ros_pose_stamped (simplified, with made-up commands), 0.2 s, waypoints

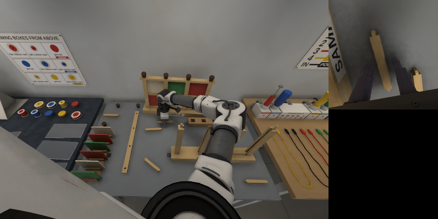R 721 269 742, 0 1 -100, -88 -48 0, 36. Base. Head 26 48. Camera 241 34 1453, 60 29 -74, 44 -90 0
pose: {position: {x: 0.7213, y: 0.2687, z: 0.7421}, orientation: {x: -0.860, y: 0.510, z: 0.002, w: 0.002}}
gripper: {position: 0.0358}
base: {forward: 0.0000, left: 0.0000, turn_left: 0.000}
head: {pan: 0.453, tilt: 0.837}

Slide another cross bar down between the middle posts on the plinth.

pose: {position: {x: 0.7213, y: 0.2687, z: 0.7422}, orientation: {x: -0.860, y: 0.510, z: 0.002, w: 0.002}}
gripper: {position: 0.0017}
base: {forward: 0.0001, left: 0.0001, turn_left: 0.000}
head: {pan: 0.448, tilt: 0.837}
